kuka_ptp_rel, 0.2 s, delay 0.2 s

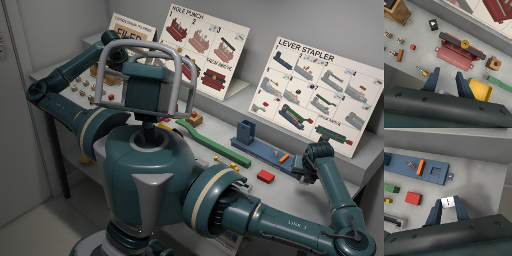R joints 84 78 -77 124 -93 68 21, 441 -268 65, 41 28 -87, 46 -89 -7, 29. L joints 92 95 -60 116 -90 99 34, 367 467 181, 40 10 -91, 24 -97 0, 40. Torso joints 259. Base. Camera -554 -658 966, 61 54 -58, 66 -75 1

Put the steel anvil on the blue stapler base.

R: PTP_REL {A1 -1.58, A2 -5.67, A3 1.59, A4 -1.36, A5 -6.54, A6 1.76, A7 12.14}
R: GRIP(0.0)
L: PTP_REL {A1 -0.30, A2 0.39, A3 -0.41, A4 0.38, A5 -0.12, A6 -0.73, A7 0.05}
L: GRIP(39.0)
SET_torso({t1 3.6})
